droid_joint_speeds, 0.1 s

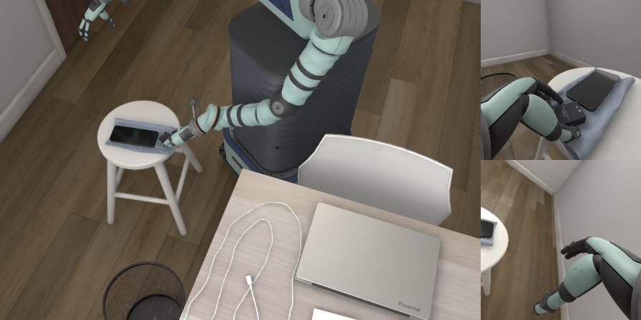R joints 21 88 -31 108 62 -41 56, 499 -432 711, -1 0 -100, 100 0 -1, 81, tips 12 -10 103, 18 89 104, 3 90 105. L joints 38 1 -64 48 -44 -34 164, 474 -92 469, 22 -67 -71, -95 -31 0, 32, tips 12 -9 104, 12 -69 105, 5 -37 62. Torso joints 137. Camera 868 867 1846, -33 -45 -83, -81 59 0

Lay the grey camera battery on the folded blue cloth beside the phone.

[0.00, 0.00, 0.00, 0.00, 0.00, 0.00, 0.00, 0.00, 0.000, 0.000, 0.000, 0.000, 0.000, 0.000, 0.000, 0.000, 0.000, -0.09, 0.18, 0.07, 0.54, 0.51, -0.19, -0.54, 0.60, 0.000, 0.000, 0.000, 0.000, 0.000, 0.000, 0.000, 0.000, 0.000, 0.000]
